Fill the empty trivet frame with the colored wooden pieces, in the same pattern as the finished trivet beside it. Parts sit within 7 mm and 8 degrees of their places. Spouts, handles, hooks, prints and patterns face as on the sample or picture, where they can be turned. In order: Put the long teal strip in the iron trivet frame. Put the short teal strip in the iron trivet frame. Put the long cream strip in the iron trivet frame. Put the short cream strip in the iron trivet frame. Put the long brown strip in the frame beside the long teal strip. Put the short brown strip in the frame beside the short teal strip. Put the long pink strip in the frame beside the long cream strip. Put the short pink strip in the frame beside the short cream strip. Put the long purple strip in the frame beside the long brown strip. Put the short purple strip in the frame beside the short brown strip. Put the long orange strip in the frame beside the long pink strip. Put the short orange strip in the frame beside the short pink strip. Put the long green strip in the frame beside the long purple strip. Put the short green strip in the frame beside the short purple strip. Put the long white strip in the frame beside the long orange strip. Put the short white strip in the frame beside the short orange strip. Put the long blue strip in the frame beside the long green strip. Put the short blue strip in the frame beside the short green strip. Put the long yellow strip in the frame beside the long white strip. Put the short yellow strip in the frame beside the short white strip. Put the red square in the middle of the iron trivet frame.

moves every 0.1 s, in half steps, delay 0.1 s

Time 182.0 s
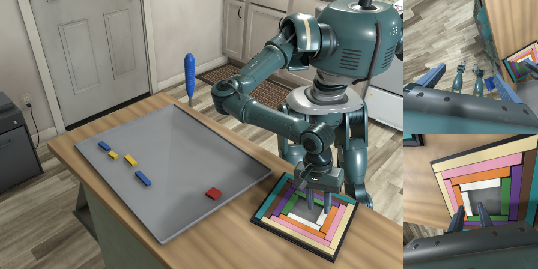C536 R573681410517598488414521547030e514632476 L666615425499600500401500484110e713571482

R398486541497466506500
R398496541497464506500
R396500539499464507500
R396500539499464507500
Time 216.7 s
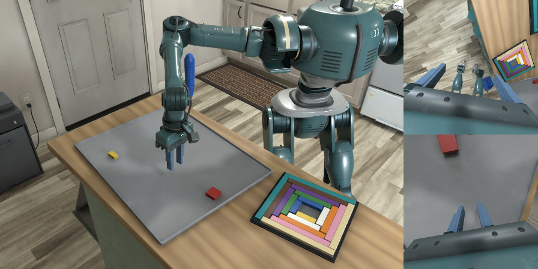C536 R474679450496600494438493422030e479604526 L650615420499600500401500484110e697571477

R402500542504502498500e503498523
R402500542504502498500e502502513
R403500543503502497500e500504506
R403502543501502499500e499506499
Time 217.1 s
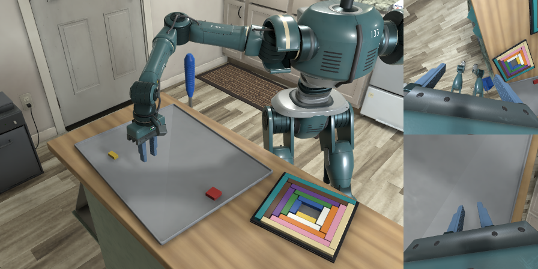C536 R453679459498600497437496423030e480604529 L650615420499600500401500484110e697571477

R405504542503502500500e497510489
R410512539504502498500
R422520533504502498500
R443520525
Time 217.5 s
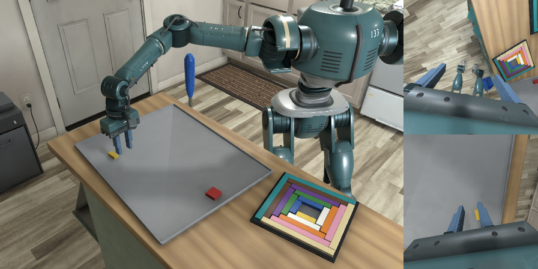C536 R434681468500600499435499424030e479607525 L650615420499600500401500484110e697571477

R462512516
R482506507
R494502503
hold
